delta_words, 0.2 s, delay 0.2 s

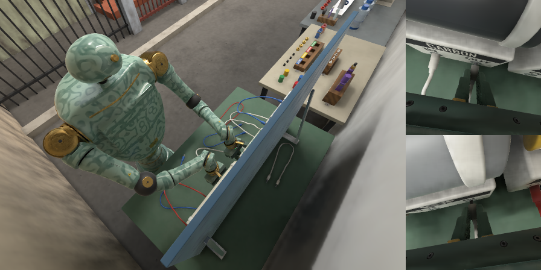R 44 1003 292, 36 89 -28, -64 1 -76, 13. L 150 1001 430, 39 87 -30, -63 2 -77, 13. Base. Camera 1859, -5 86 51, 100 6 0

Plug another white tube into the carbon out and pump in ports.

R right 9 near 7 tipnear 2 tipright 3 close 13 L right 8 down 1 near 7 tipnear 2 tipright 2 close 12 B500500500
